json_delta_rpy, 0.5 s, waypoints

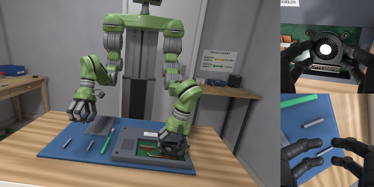R 562 -261 111, 43 -5 -90, 83 -38 41, 12, tips 19 -14 130, 18 14 130, -18 14 130, -18 -14 130. L 610 110 37, -2 -12 -99, 12 99 -12, 51, tips 19 32 146, 18 -35 146, -18 -35 146, -18 33 146. Base. Camera 1090 -68 426, -95 7 -31, 5 100 7

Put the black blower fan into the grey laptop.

{"right": {"position": {"x": 0.2, "y": -0.2, "z": -0.2}, "thumb": {"thumb_x": 0.0, "thumb_y": 0.5, "thumb_z": -0.1}, "index": {"index_x": 0.0, "index_y": 0.2, "index_z": 0.1}, "middle": {"middle_x": 0.0, "middle_y": 0.1, "middle_z": -0.1}, "ring": {"ring_x": 0.0, "ring_y": 0.7, "ring_z": 0.1}}, "left": {"position": {"x": -0.2, "y": 0.3, "z": -0.9}, "rotation": {"roll": 0.1, "pitch": 0.1, "yaw": 0.0}, "grip": 0.44, "thumb": {"thumb_x": -0.2, "thumb_y": 2.1, "thumb_z": 0.2}, "index": {"index_x": 0.0, "index_y": -1.8, "index_z": 0.0}, "middle": {"middle_x": 0.0, "middle_y": -1.8, "middle_z": 0.1}, "ring": {"ring_x": 0.0, "ring_y": 1.8, "ring_z": 0.2}}}
